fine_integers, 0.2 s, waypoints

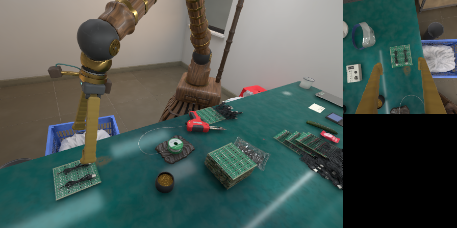R 1081 -292 163, 20 -19 -96, -71 -70 0, 140. Camera 1416 29 594, -80 -12 -59, -22 97 11
108076,-29215,16340,27799,-11610,3940,14000

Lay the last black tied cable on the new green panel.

done
